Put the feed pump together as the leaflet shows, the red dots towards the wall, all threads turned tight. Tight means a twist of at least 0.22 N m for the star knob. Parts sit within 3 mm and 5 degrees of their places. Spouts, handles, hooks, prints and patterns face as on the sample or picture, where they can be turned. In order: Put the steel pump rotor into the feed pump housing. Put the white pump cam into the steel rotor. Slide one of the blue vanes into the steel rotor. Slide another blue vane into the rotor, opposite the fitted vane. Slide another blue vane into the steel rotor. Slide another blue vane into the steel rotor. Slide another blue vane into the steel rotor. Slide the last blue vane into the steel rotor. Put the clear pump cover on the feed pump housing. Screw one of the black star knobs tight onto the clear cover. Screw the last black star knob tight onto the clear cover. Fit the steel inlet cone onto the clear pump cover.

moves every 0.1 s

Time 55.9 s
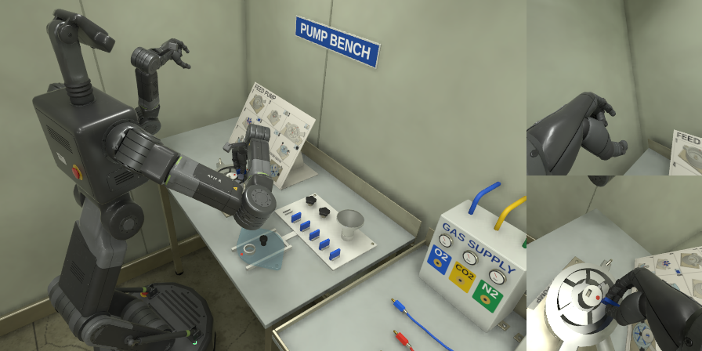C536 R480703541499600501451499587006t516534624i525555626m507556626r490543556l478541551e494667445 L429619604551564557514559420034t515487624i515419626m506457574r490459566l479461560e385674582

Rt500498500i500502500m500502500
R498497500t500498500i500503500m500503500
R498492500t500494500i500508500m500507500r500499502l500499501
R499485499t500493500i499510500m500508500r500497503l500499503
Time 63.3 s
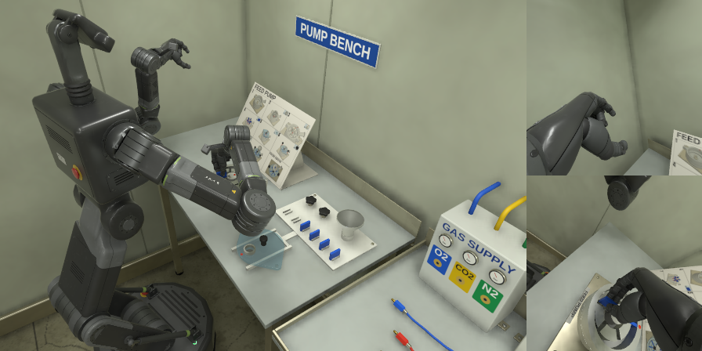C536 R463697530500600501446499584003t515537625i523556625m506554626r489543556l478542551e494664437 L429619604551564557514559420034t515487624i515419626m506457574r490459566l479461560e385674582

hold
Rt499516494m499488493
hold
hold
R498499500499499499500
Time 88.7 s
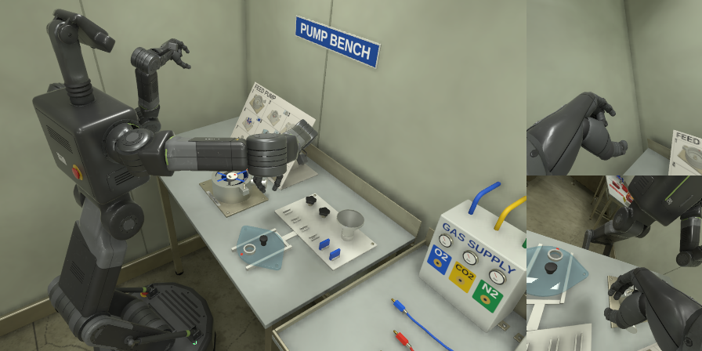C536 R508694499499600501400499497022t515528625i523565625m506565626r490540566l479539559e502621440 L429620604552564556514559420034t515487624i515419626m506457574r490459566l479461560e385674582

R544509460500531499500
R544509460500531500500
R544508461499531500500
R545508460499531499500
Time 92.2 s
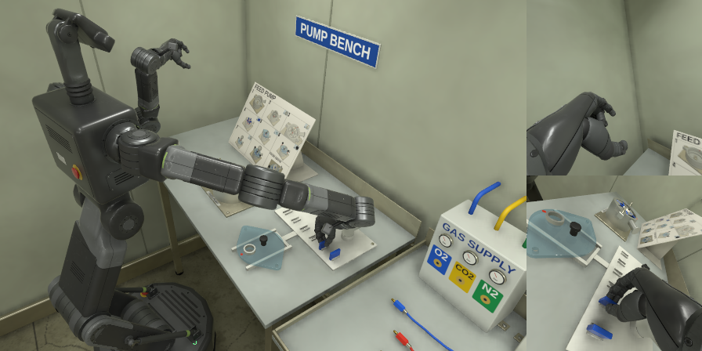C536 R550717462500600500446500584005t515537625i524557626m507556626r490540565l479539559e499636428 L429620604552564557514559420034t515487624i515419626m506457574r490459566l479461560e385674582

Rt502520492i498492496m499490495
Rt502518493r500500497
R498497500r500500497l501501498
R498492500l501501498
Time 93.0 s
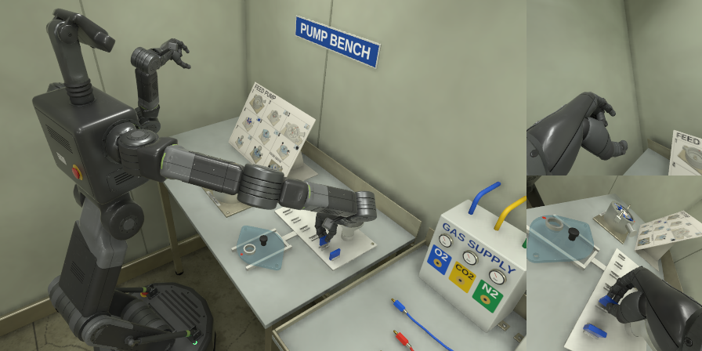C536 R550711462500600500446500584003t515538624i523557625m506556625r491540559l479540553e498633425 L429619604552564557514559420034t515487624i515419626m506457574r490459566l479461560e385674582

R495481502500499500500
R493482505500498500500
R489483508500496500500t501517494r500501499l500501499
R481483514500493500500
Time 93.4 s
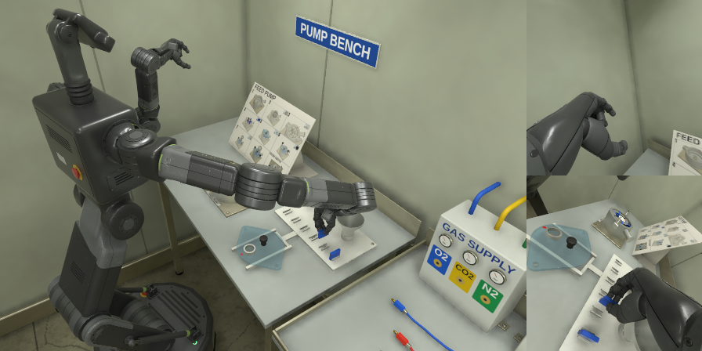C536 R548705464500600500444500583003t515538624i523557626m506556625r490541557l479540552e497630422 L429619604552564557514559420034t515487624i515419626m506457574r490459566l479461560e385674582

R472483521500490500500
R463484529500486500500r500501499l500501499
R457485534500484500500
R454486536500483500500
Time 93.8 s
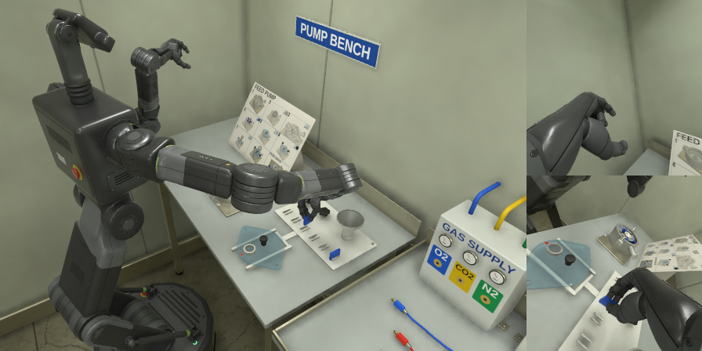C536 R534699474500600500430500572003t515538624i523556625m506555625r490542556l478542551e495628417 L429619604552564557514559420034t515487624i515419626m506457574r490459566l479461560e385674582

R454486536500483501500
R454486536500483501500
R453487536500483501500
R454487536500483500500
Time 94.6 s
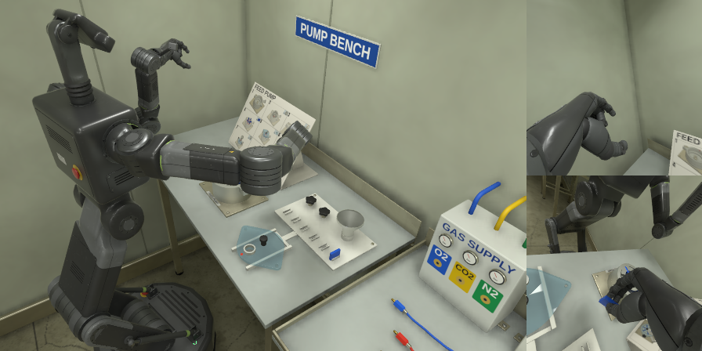C536 R498689503500600500405500532003t515538624i523556625m506555625r490542556l478542551e500623429 L429620604552564557514559420034t515487624i515419626m506457574r490459566l479461560e385674582

R453493536500482501500
R454500536500483500500
R456505534500484500500
R461509531501485500500e505499543
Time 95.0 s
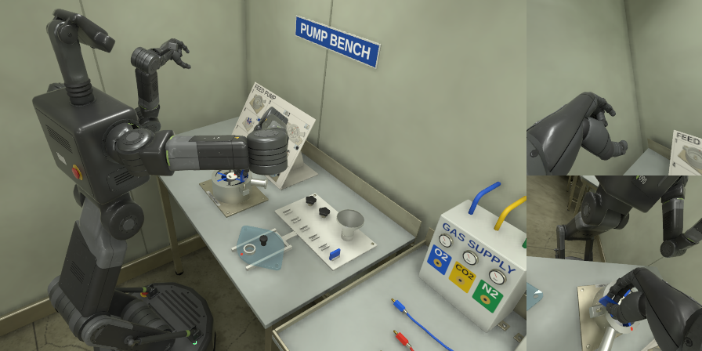C536 R481689517500600499400500508003t515538624i523556625m506555625r490542556l478542551e503621446 L429620604552564557514559420034t515487624i515419626m506457574r490459566l479461560e385674582

R468511524501488500500e502499539
R478511516501492500500e501502526
R486510509500496500500e500504517
R493507504
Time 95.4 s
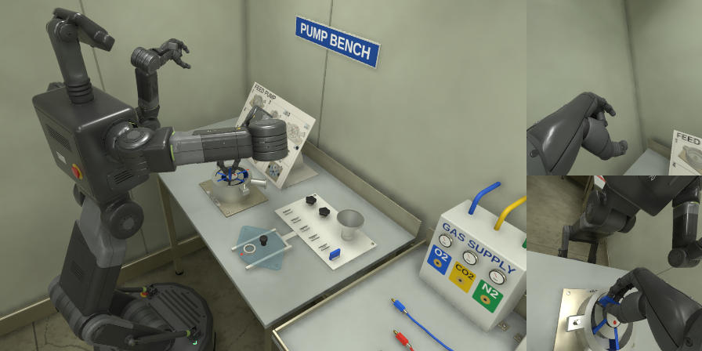C536 R471693525500600500400500496003t515538624i523556625m506555625r490542556l478542551e504621458 L429619604552564557514559420034t515487624i515419626m506457574r490459566l479461560e385674581

R497508501
R499506500501500500500
R499507500
hold
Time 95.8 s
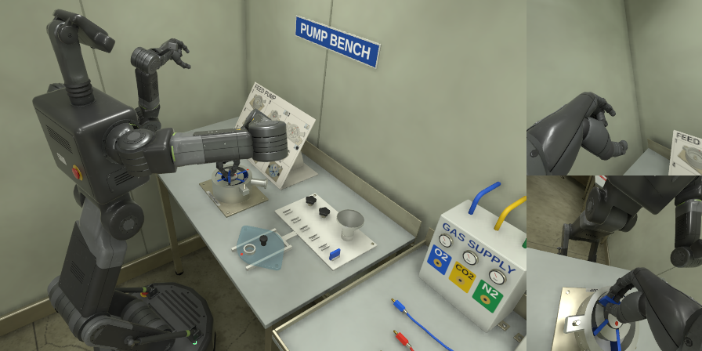C536 R471697525500600500400500495003t515538624i523556625m506555625r490542556l478542551e504623459 L429619604552564557514559420034t515487624i515419626m506457574r490459566l479461560e385674582

R499501500i498491497m499491496r500501500
hold
hold
hold
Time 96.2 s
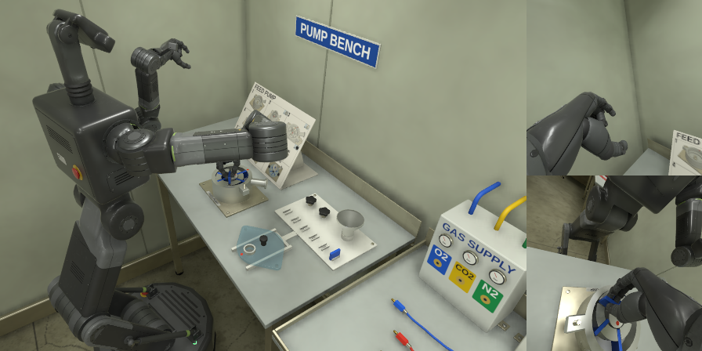C536 R471697525500600500400500495003t515538624i523556626m505555626r490543556l478542551e504623459 L429620604552564557514559420034t515487624i515419626m506457574r490459566l479461560e385674582

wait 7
R499499499
hold
hold
hold
R498499500499499500500
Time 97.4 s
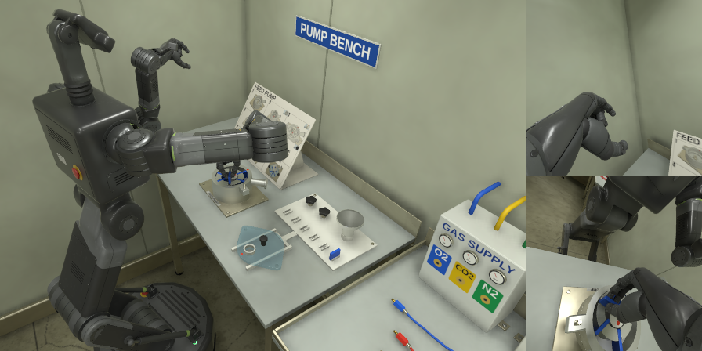C536 R471697525500600500400500495003t515538624i523556626m505555626r490543556l478542551e504623459 L429620604552564557514559420034t515487624i515419626m506457574r490459566l479461560e385674582

R498500500499498501500
R498501500499497502500
R498501500499496502500
R498501500498496502500
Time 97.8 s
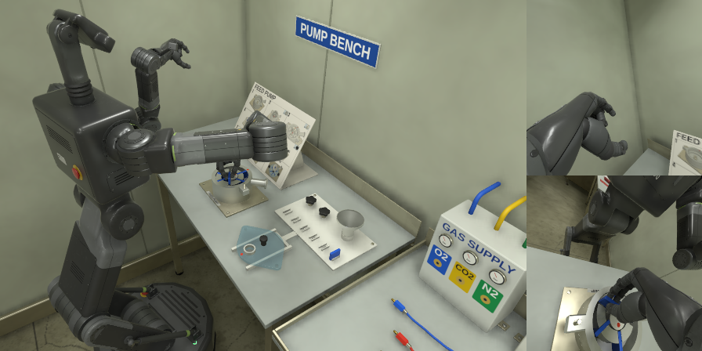C536 R470698525497600498400497491003t515538624i523556626m505555626r490543556l478542551e504624460 L429620604552564557514559420034t515487624i515419626m506457574r490459566l479461560e385674582

R499503500499497501500
R499504500499498501500
R499504500
R498504500
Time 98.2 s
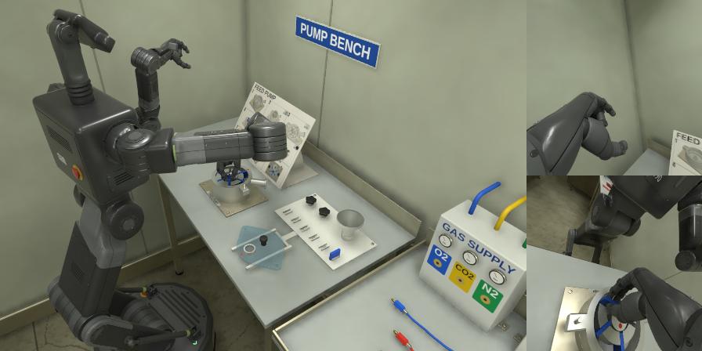C536 R470700525496600497401496488003t515538624i523556626m505555626r490543556l478542551e504625462 L429620604552564557514559420034t515487624i515419626m506457574r490459566l479461560e385674582

R498505500t500517494i499491496m500492496
R499505499
R499504500
R499504500
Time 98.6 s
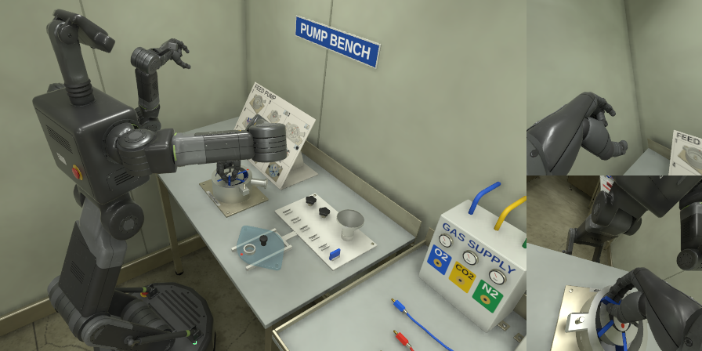C536 R470702525496600497401496489003t514538625i523556625m506555626r490543556l478542551e504626463 L429620604552564557514559420034t515487624i515419626m506457574r490459566l479461560e385674582

hold
hold
hold
R499498499t501513496i499493498m500494497
Rt500504499i500498499m500498499
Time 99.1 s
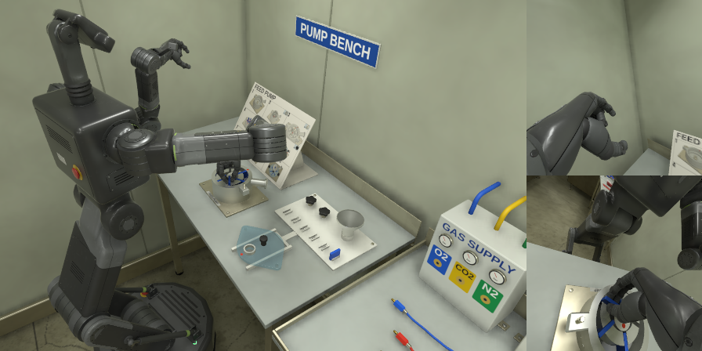C536 R470703525496600497401496489003t514538625i523556625m506555626r490543556l478542551e504627463 L429620604552564556514559420034t515487624i515419626m506457574r490459566l479461560e385674582

Rt500499500i500501500m500501500
R499498500t500499500i500501500m500501500
Rt500498500i500502500m500502500
R499497500t500498500i500502500m500502500
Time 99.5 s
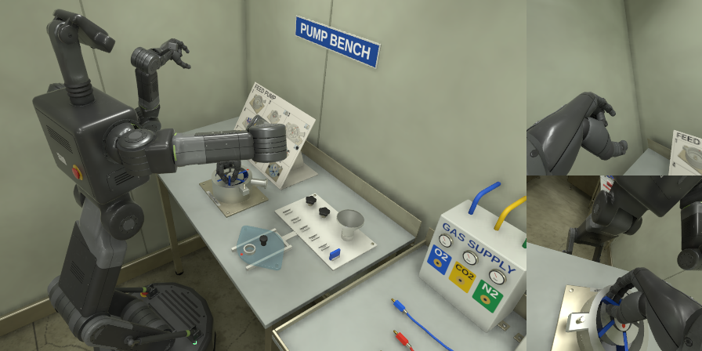C536 R470702525496600497401496489007t514535625i524558625m506557626r490543556l478542551e504626463 L429620604552564556514559420034t515487624i515419626m506457574r490459566l479461560e385674582

R499492500t500494500i500506500m500506500r500499501l500499501
R499486499t500493500i500507500m500508500r500500503
R501483497500498500500i500505500r500499504l501498505
R506483494500495500500t501497499r499500505l501499503
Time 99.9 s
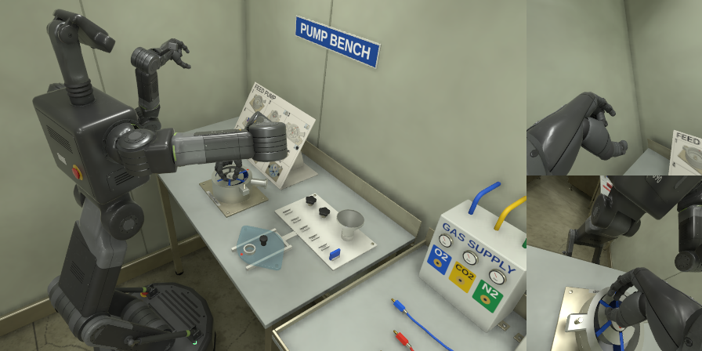C536 R471698524496600497401496488021t514529625i524565625m506565626r490542559l478541553e504625462 L429620604552564557514559420034t515487624i515419626m506457574r490459566l479461560e385674582

R515483486501489499500r500498506l501499506
R524485478501482499500r500500503
R534487469500475499500r500500502l500499504
R541491464500471500500r500500502l500500502e500495489
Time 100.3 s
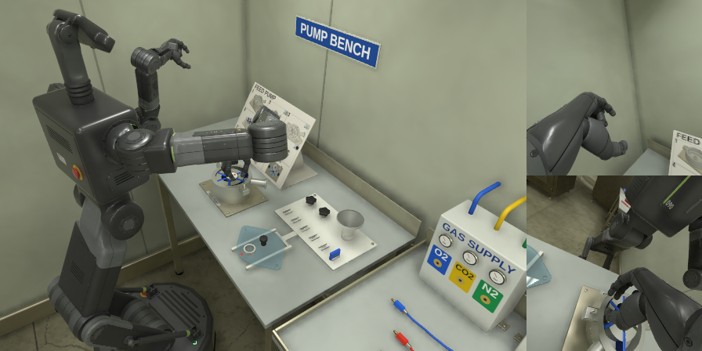C536 R480693517498600498406497466022t515528624i524565625m506566626r490541564l479539558e504622458 L429619604552564556514559420034t515487624i515419626m506457574r490459566l479461560e385674582

R544496461500469500500r500499502l500500501e500496489
R545501460500468499500e500498488
R545504460500467499500r500499501e499498484
R545506460500467499500
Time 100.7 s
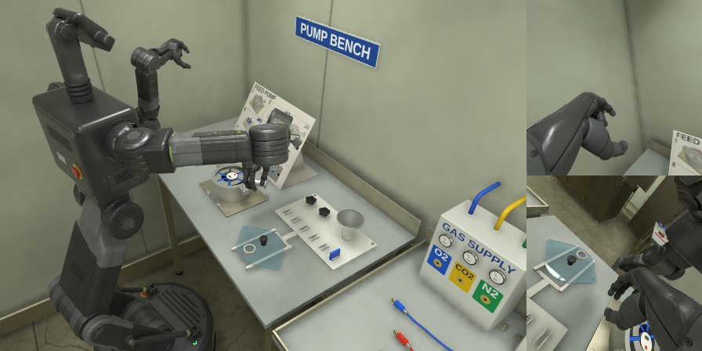C536 R498692501499600498429498430022t515528624i524565625m506566626r490540566l479539559e504621452 L429620604552564557514559420034t515487624i515419626m506457574r490459566l479461560e385674581

R545507459500468499500
R545508459500468499500
R545508460500468499500
R545508460500467499500
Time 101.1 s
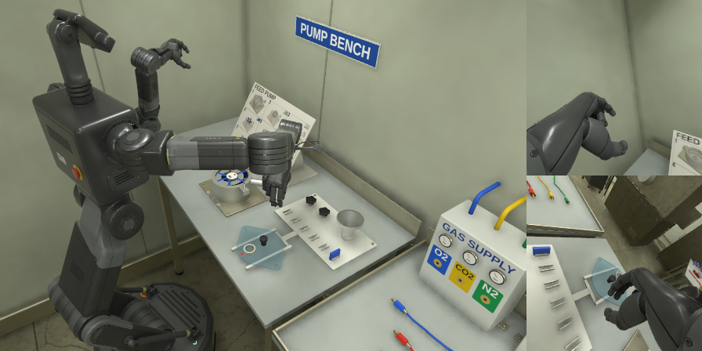C536 R517696485500600499466499406022t515528624i524565625m506566626r490540566l479539559e503622443 L429619604552564556514559420034t515487624i515419626m506457574r490459566l479461560e385674582

R545508460500468499500e495501474
R545508460500467500500e493500471
R545508460501468500500e491501468
R545509460501468499500e490507467
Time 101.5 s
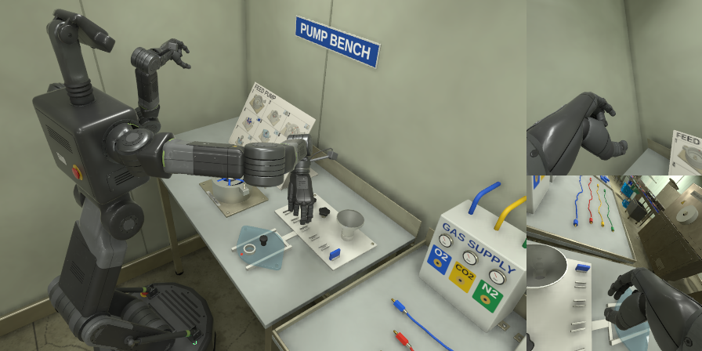C536 R535699470499600500509500400022t515528624i524565625m506566626r490540566l479539559e500623431 L429620604552564556514559420034t515487624i515419626m506457574r490459566l479461560e385674582

R545510460501468499500e488511465
R544511462500468499500e488514468
R536517468500473499500e490512476
R527523476500480499500e495510486
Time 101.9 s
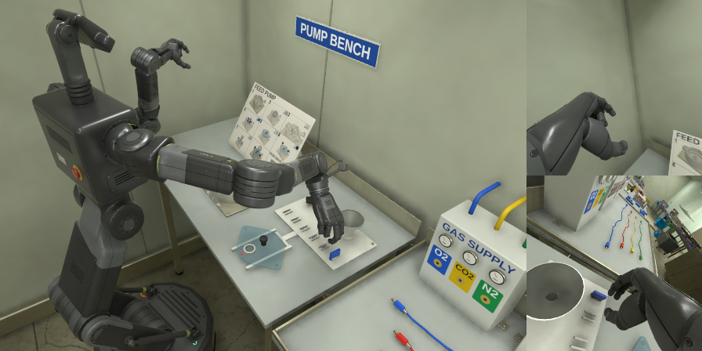C536 R553705455499600500548501412022t515528624i524565625m506566626r490540566l479539559e496627419 L429619604552564557514559420034t515487624i515419626m506457574r490459566l479461560e385674582

R515524487500489499500e498508497
R505521495500495499500
R500512500
hold
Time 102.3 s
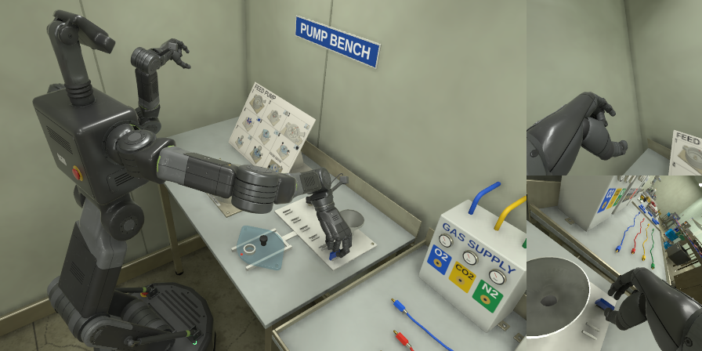C536 R557713451499600500557501418022t515528624i524565625m506566626r490540566l479539559e496630419 L429620604552564557514559420034t515487624i515419626m506457574r490459566l479461560e385674582

hold
hold
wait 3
R498503501500502500500t500504500i500495500m500494499
R497507502500503499500
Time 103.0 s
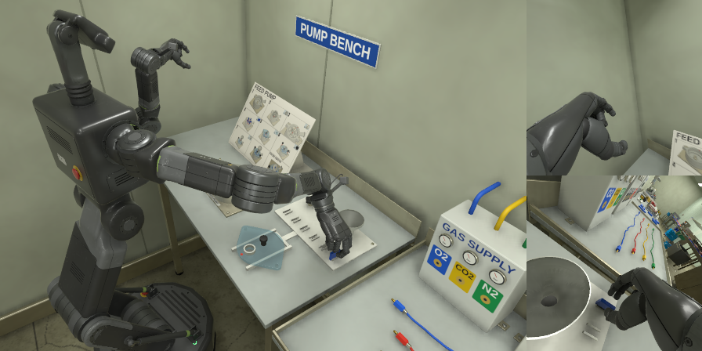C536 R557714452499600500556501417021t515529624i524564625m506565626r490540566l479539559e496630419 L429619604552564557514559420034t515487624i515419626m506457574r490459566l479461560e385674582

R498509502500503499500i500495500m500494500
R499507501t500503500i500495500m500495500
Rt500503500i500495500m500495500
R498500500i500495500m500495500
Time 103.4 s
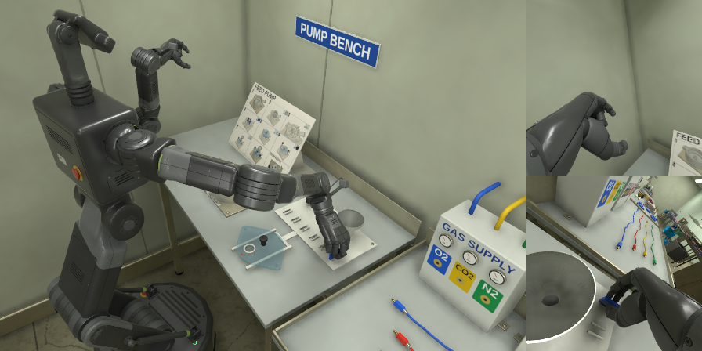C536 R557717452500600500554500416009t515533624i524557626m506557625r490540566l479539559e497630421 L429620604552564556514559420034t515487624i515419626m506457574r490459566l479461560e385674582

Rt500503500i500494500m500495500
Rt500501501i500494500m500497500
Rt500505498i499497498m500498498r500500499
Rt501513496i498496497m500496497r500500497l500500497
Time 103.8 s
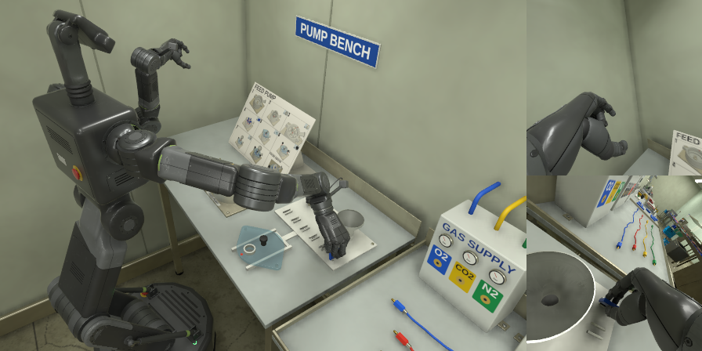C536 R556717452500600500554500416006t515533625i524553626m506554626r490540566l479539559e497630421 L429619604552564557514559420034t515487624i515419626m506457574r490459566l479461560e385674582

Rt502518493i498494496m499494496l501500497
R499497501r500500497
R499491500t502515495i498491497m499492497r500500497l501501498
R499485500m500491496l501501498
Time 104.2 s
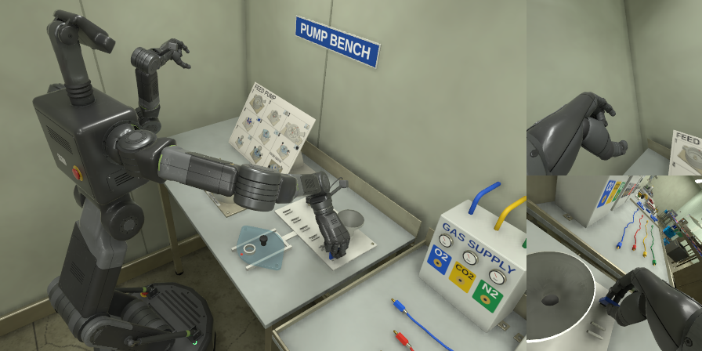C536 R556716452500600500554500416003t515536623i524555625m506555625r490540562l479539556e497630421 L429620604552564557514559420034t515487624i515419626m506457574r490459566l479461560e385674582

R498481500r500500497l500500498
R498481501m500492496r500500497l500500498
R498481501500501500500
R496482503500502500500r500501497l500501498
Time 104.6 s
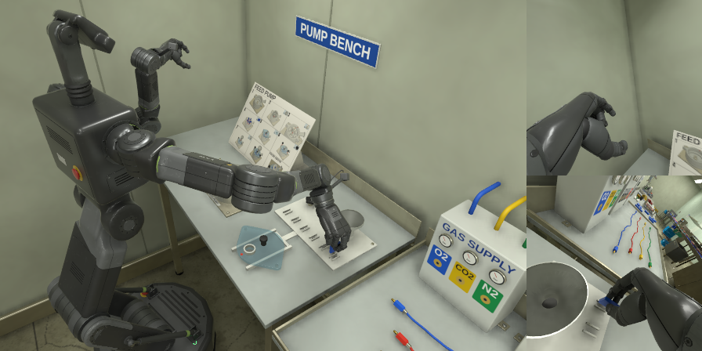C536 R556709452500600500553500415003t515536624i523554626m507554625r490540559l479540554e495629418 L429619604552564557514559420034t515487624i515419626m506457574r490459566l479461560e385674582

R493482507500504500500
R489483511499507500500
R483485518500511500500r499501499l500501499
R477488524500515500500
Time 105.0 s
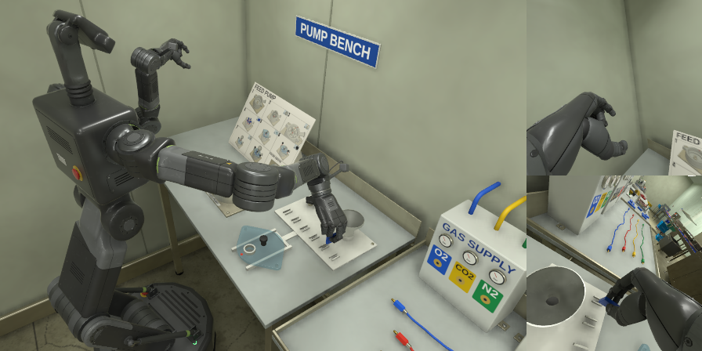C536 R552703456500600500545500411003t515536624i523554626m507554625r490541557l478541552e496628420 L429619604552564557514559420034t515487624i515419626m506457574r490459566l479461560e385674582

R472490528500518500500
R470491532500520501500r500502499
R469491533500521501500
R469491533500521501500
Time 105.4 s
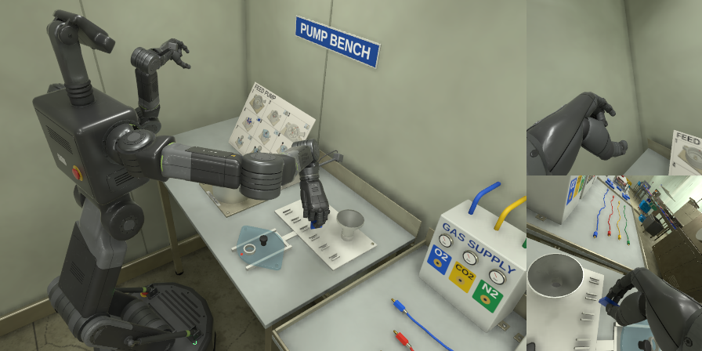C536 R541700468500600500520500402003t515536624i523554626m507554625r490543556l478542551e500627429 L429620604552564557514559420034t515487624i515419626m506457574r490459566l479461560e385674582

R468491532499521500500e508495528
R468490533500521500500
R468490533500521500500
R468491533500522501500e505497528
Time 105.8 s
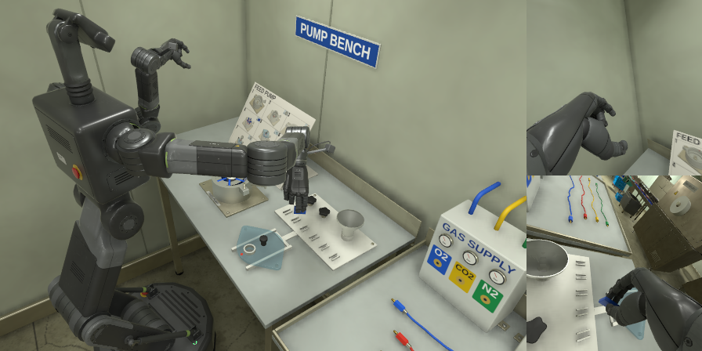C536 R529696482501600500491500400003t515536624i523554626m507554625r490543556l478542551e503625440 L429620604552564557514559420034t515487624i515419626m506457574r490459566l479461560e385674582

R469491532500521501500e504493528
R469490532500521500500e503493527
R469490532501521500500e502494525
R469491532501521500500e501491525
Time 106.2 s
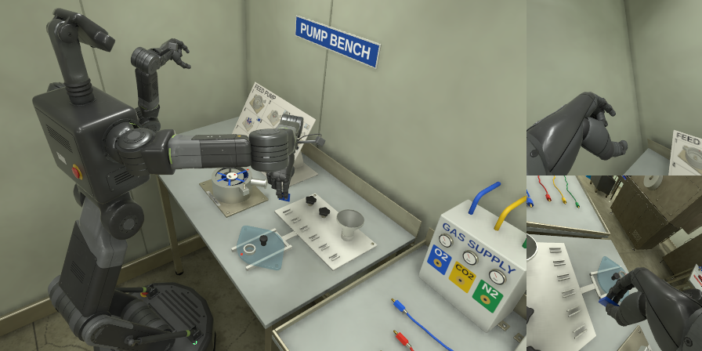C536 R517693495500600499463500407003t515536624i523554626m507554625r490543556l478542551e504623450 L429620604552564557514559420034t515487624i515419626m506457574r490459566l479461560e385674582

R468491533501522500500e500492523
R468491533500522500500e500496523
R469492532500521501500e499498518
R469491532500521501500
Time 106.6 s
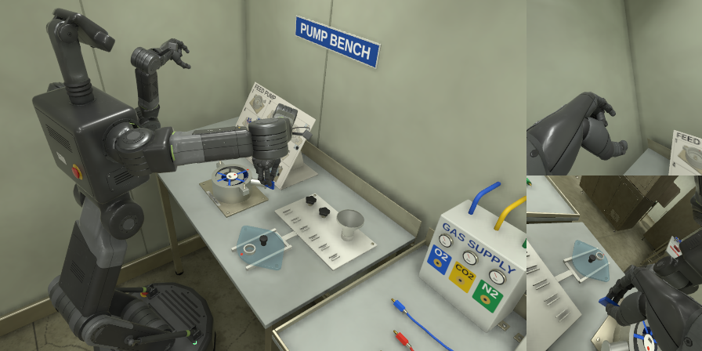C536 R505690508500600499437500422003t515536624i523554626m507554625r490543556l478542551e504620459 L429619604552564557514559420034t515487624i515419626m506457574r490459566l479461560e385674582

R469492532501521500500
R468493533501521500500
R468496533500521500500
R468498533500522500500
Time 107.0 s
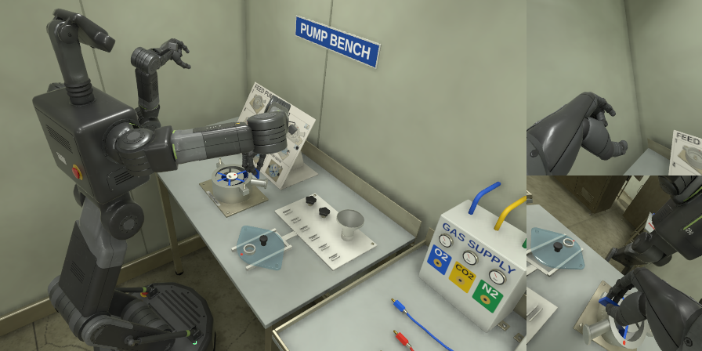C536 R492688521500600500418500443003t515536624i523554626m507554625r490543556l478542551e503620466 L429619604552564557514559420034t515487624i515419626m506457574r490459566l479461560e385674582

R469501532500521500500
R469504532501521500500
R468506532501521500500
R469507532501521500500
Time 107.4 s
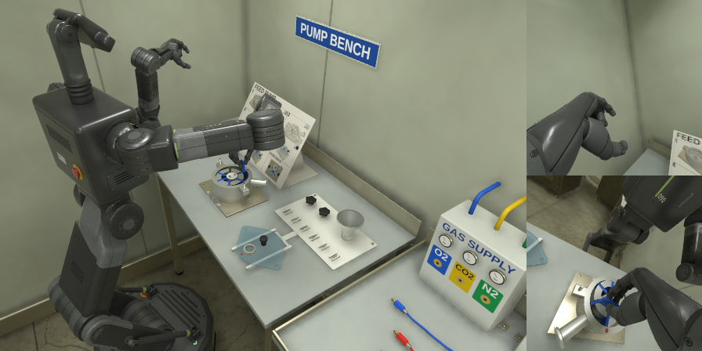C536 R480690534500600500405500470003t515536624i523554626m507554625r490543556l478542551e502622472 L429620604552564557514559420034t515487624i515419626m506457574r490459566l479461560e385674582

R472507528500519500500
R476506524500516500500
R483505517501511500500
R489506511501507500500
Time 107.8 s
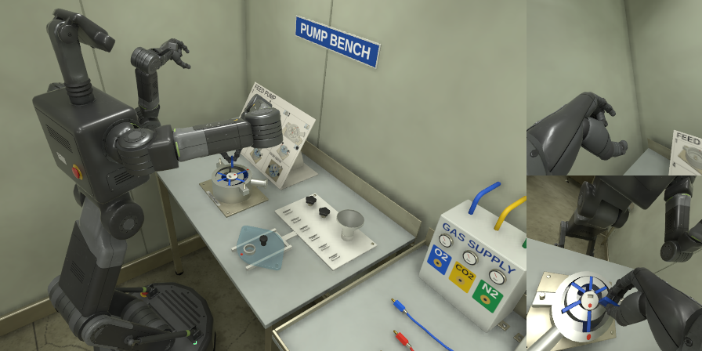C536 R471693544500600499400500492003t515536624i523554626m507554625r490543556l478542551e501624477 L429620604552564556514559420034t515487624i515419626m506457574r490459566l479461560e385674582

R494507505501504500500
R497508501
R498508500
R499507500
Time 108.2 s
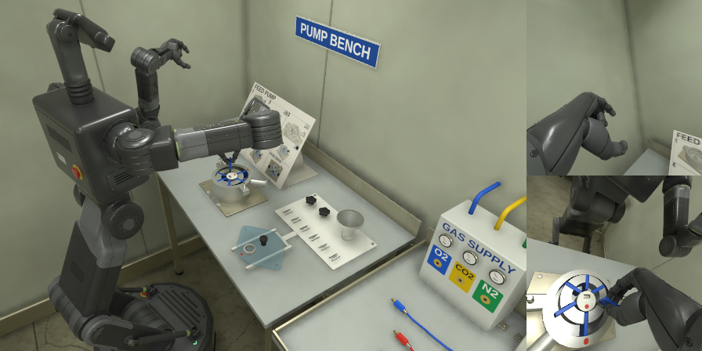C536 R469696545500600500400500495003t515536624i523554626m507554625r490543556l478542551e501625478 L429620604552564556514559420034t515487624i515419626m506457574r490459566l479461560e385674582

R499504500
hold
hold
hold
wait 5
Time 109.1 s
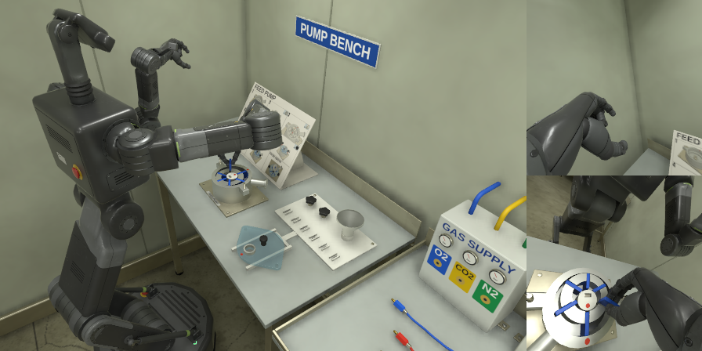C536 R470697545500600500400500495003t515536624i523554626m507554625r490543556l478542551e501626478 L429620604552564556514559420034t515487624i515419626m506457574r490459566l479461560e385674582

R498500499500500499500
R498502499500500498500
R498503499501499498500
R498504499
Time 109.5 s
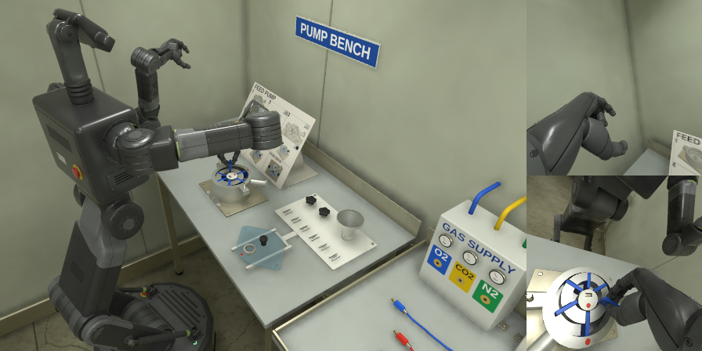C536 R469698545502600501400502494003t515536624i523554626m507554625r490543556l478542551e501626478 L429620604552564556514559420034t515487624i515419626m506457574r490459566l479461560e385674582

R498505499
R499505499
R499505500
R499505500
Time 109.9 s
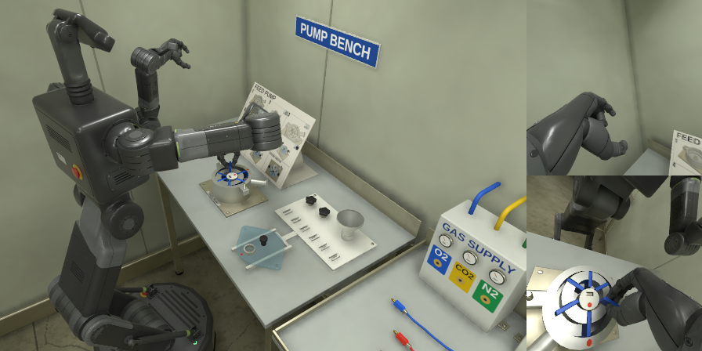C536 R469701545502600501400502494003t515536624i523554626m507554625r490543556l478542551e501627478 L429620604552564556514559420034t515487624i515419626m506457574r490459566l479461560e385674582

R499505499
R499503500
R499502500
R499501500
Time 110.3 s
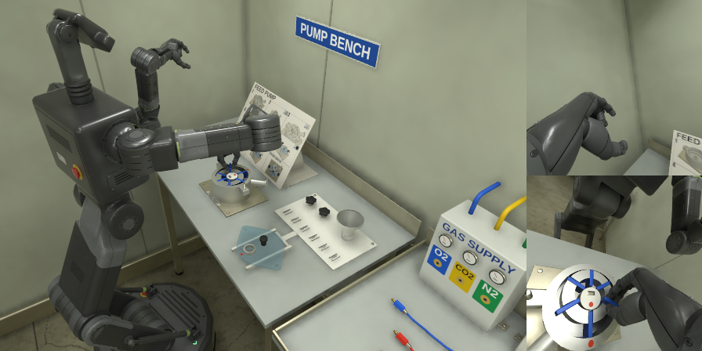C536 R469702545502600501400502494003t515536624i523554626m507554625r490543556l478542551e501628479 L429620604552564556514559420034t515487624i515419626m506457574r490459566l479461560e385674582

hold
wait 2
R499498499t500507498i499495498m499496498
Rt499500500i500499500m500499500
Rt500499500i500501500m500501500
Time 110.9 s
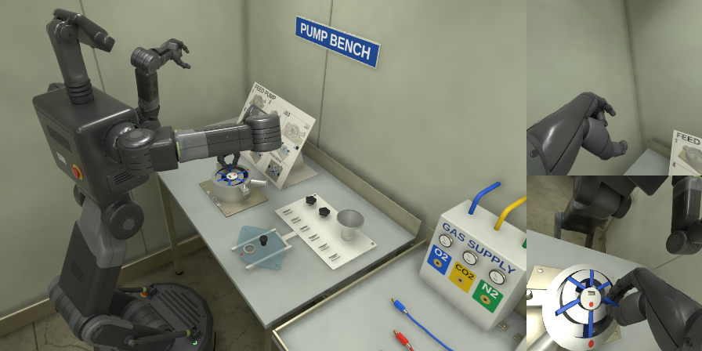C536 R469702545502600501400502494004t515535624i524555626m506555625r490543556l478542551e501628478 L429620604552564556514559420034t515487624i515419626m506457574r490459566l479461560e385674582

Rt500499500i500502500m500502500
Rt500499500i500503500m500503500
R499497500t500498500i500503500m500503500
R499492500t500491500i500510500m500510500r500499504l500499501
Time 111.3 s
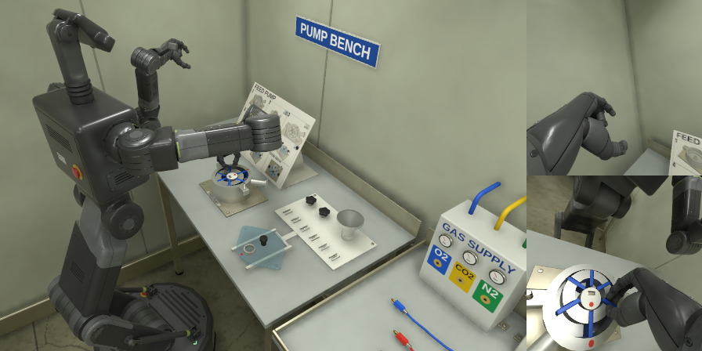C536 R469702545502600501400502494009t515533624i524558626m506558626r490543556l478542551e501628478 L429620604552564556514559420034t515487624i515419626m506457574r490459566l479461560e385674582

R499486500t500486500i500515500m500515500r500499503l501497503
R499482499t500487501i500515500m500515500r500498507l501498505
R500482497t500493500r500500504
R501483494r500501504l500500502
